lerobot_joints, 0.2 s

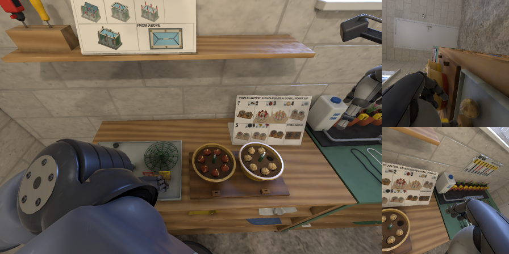R joints 98 20 -70 97 -116 102 -111, 553 -27 539, 0 0 -100, 100 0 0, 96, tips 15 -12 123, 21 106 124, 4 106 125, -13 107 122, -28 104 102. L joints -59 31 14 104 -41 34 8, 228 353 67, 70 10 -71, -33 92 -20, 23, tips 15 -20 124, 15 -73 126, 6 -43 74, -10 -40 66, -21 -39 59. Torso joints 925. Base. Head 43 47. Camera 108 54 776, 50 46 -73, 68 -73 0
{"right_j1.pos": 97.9, "right_j2.pos": 20.2, "right_j3.pos": -69.6, "right_j4.pos": 97.3, "right_j5.pos": -116.2, "right_j6.pos": 101.7, "right_j7.pos": -110.6, "right_grip.pos": 100, "right_thumb_x.pos": 15.0, "right_thumb_y.pos": -12.0, "right_thumb_z.pos": 123.1, "right_index_x.pos": 21.1, "right_index_y.pos": 105.6, "right_index_z.pos": 124.2, "right_middle_x.pos": 4.0, "right_middle_y.pos": 106.2, "right_middle_z.pos": 125.3, "right_ring_x.pos": -12.5, "right_ring_y.pos": 106.7, "right_ring_z.pos": 121.6, "right_little_x.pos": -28.2, "right_little_y.pos": 104.4, "right_little_z.pos": 102.2, "left_j1.pos": -58.9, "left_j2.pos": 31.3, "left_j3.pos": 14.0, "left_j4.pos": 103.8, "left_j5.pos": -41.4, "left_j6.pos": 34.0, "left_j7.pos": 8.2, "left_grip.pos": 24, "left_thumb_x.pos": 15.0, "left_thumb_y.pos": -19.9, "left_thumb_z.pos": 124.3, "left_index_x.pos": 15.4, "left_index_y.pos": -73.4, "left_index_z.pos": 125.6, "left_middle_x.pos": 6.3, "left_middle_y.pos": -43.3, "left_middle_z.pos": 74.3, "left_ring_x.pos": -9.8, "left_ring_y.pos": -40.4, "left_ring_z.pos": 66.0, "left_little_x.pos": -21.2, "left_little_y.pos": -38.9, "left_little_z.pos": 59.3, "t1.pos": 924.7, "forward.pos": 0.0, "left.pos": 0.0, "turn_left.pos": 0.0, "pan.pos": 43.1, "tilt.pos": 47.3}

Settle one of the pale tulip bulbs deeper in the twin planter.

{"right_j1.pos": 97.9, "right_j2.pos": 20.2, "right_j3.pos": -69.7, "right_j4.pos": 97.2, "right_j5.pos": -116.3, "right_j6.pos": 101.7, "right_j7.pos": -110.6, "right_grip.pos": 100, "right_thumb_x.pos": 14.9, "right_thumb_y.pos": -11.9, "right_thumb_z.pos": 123.1, "right_index_x.pos": 21.1, "right_index_y.pos": 105.6, "right_index_z.pos": 124.3, "right_middle_x.pos": 3.9, "right_middle_y.pos": 106.2, "right_middle_z.pos": 125.3, "right_ring_x.pos": -12.6, "right_ring_y.pos": 106.7, "right_ring_z.pos": 121.6, "right_little_x.pos": -28.2, "right_little_y.pos": 104.3, "right_little_z.pos": 102.2, "left_j1.pos": -56.6, "left_j2.pos": 20.8, "left_j3.pos": 17.1, "left_j4.pos": 100.0, "left_j5.pos": -41.4, "left_j6.pos": 41.2, "left_j7.pos": -4.9, "left_grip.pos": 25, "left_thumb_x.pos": 15.2, "left_thumb_y.pos": -20.4, "left_thumb_z.pos": 124.4, "left_index_x.pos": 15.4, "left_index_y.pos": -72.5, "left_index_z.pos": 125.5, "left_middle_x.pos": 6.3, "left_middle_y.pos": -43.4, "left_middle_z.pos": 74.5, "left_ring_x.pos": -9.8, "left_ring_y.pos": -40.4, "left_ring_z.pos": 66.0, "left_little_x.pos": -20.9, "left_little_y.pos": -38.9, "left_little_z.pos": 59.4, "t1.pos": 924.7, "forward.pos": 0.0, "left.pos": 0.2, "turn_left.pos": 0.0, "pan.pos": 43.1, "tilt.pos": 47.3}
